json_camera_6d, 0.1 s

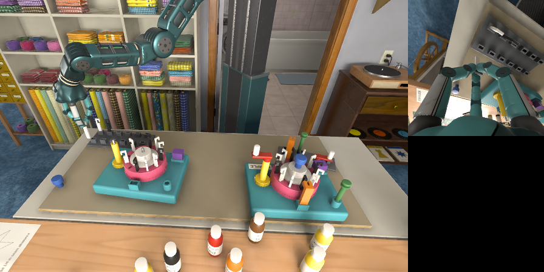R -438 -50 792, 0 81 58, 99 8 -11, 1, tips 0 -8 152, 8 4 152, -9 5 152. Base. Camera 559, 0 -80 -59
{"arm": {"position": [-0.438, -0.050, 0.792], "rotation": [0.130, -0.575, 0.807, 0.991, 0.076, -0.106], "gripper": 0.001, "thumb": [0.000, -0.008, 0.152], "index": [0.008, 0.004, 0.152], "middle": [-0.009, 0.005, 0.152]}, "base": [0.000, 0.000, 0.000]}

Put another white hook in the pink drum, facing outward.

{"arm": {"position": [-0.431, -0.058, 0.760], "rotation": [0.243, -0.473, 0.847, 0.970, 0.105, -0.219], "gripper": 0.000, "thumb": [0.000, -0.001, 0.148], "index": [-0.003, -0.001, 0.146], "middle": [0.001, -0.001, 0.146]}, "base": [0.000, 0.000, 0.000]}
